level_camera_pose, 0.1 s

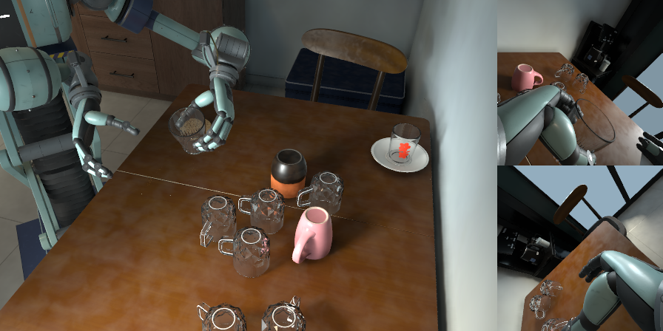R -264 522 667, 85 28 -44, -52 47 -71, 84, tips 15 -3 124, 21 96 126, 4 96 125, -13 96 122. L -127 531 736, -73 55 -41, -59 -21 78, 59, tips 14 -8 124, 21 -82 125, 4 -81 125, -12 -80 122. Camera 731, 0 65 76, 100 1 0
R434631417585528456448547429084t500500500i500500500m500500500r500500500 L468633434427555459441479578059t500500500i500500500m500500500r500500500

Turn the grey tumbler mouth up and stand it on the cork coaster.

Rm500501500 L468638447421551466450479584043t501472496i499515498m500510498r501505499
